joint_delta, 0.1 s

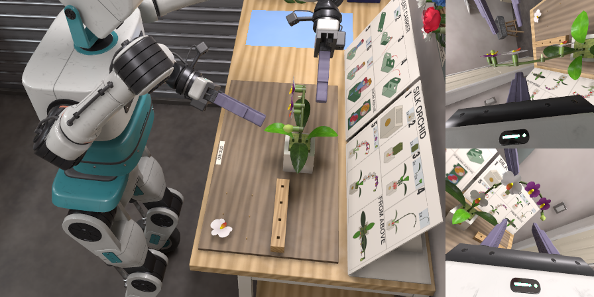R joints 137 1 -114 131 66 -98 -85, 453 -67 293, 92 -23 -33, 6 -73 68, 70. L joints 96 27 -82 60 139 -69 30, 592 0 312, 1 -85 -52, -1 52 -85, 0. Torso joints 379. Base. Camera 549 -896 1149, -15 64 -75, 99 16 -6

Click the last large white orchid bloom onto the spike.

R474548530492574498662500 L501478491479491499498500 B500500500
